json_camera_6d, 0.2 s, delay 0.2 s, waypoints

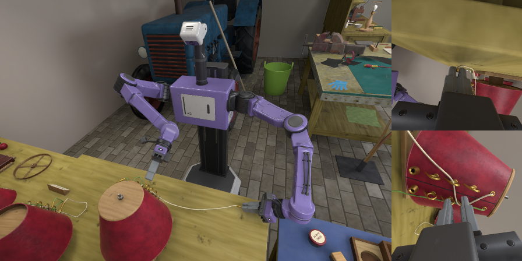R -183 183 766, -33 87 -37, 20 -32 -93, 17. L 210 320 807, -74 22 63, -42 58 -70, 5. Base. Camera 787, -8 -79 -61
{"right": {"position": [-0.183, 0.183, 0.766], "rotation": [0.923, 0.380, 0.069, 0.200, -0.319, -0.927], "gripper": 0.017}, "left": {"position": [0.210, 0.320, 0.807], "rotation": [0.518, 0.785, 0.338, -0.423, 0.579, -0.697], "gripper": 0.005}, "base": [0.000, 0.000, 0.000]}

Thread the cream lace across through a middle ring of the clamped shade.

{"right": {"position": [-0.184, 0.145, 0.779], "rotation": [0.922, 0.380, 0.069, 0.199, -0.313, -0.929], "gripper": 0.017}, "left": {"position": [0.186, 0.327, 0.814], "rotation": [0.519, 0.785, 0.338, -0.423, 0.579, -0.697], "gripper": 0.000}, "base": [0.000, 0.000, -0.001]}
